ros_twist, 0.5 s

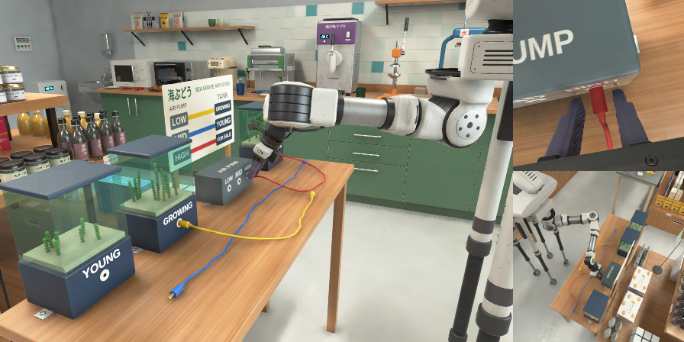R 791 -139 54, 48 0 -88, 0 -100 1, 31. Base. Camera 287 915 459, 40 -86 -32, -91 -42 -1

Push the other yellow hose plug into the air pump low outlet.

twist: {linear: {x: -0.104, y: 0.015, z: 0.070}, angular: {x: 0.00, y: 0.01, z: -0.46}}
gripper: {position: 0.031}
cmd_vel: {linear: {x: 0.000, y: 0.000}, angular: {z: 0.000}}
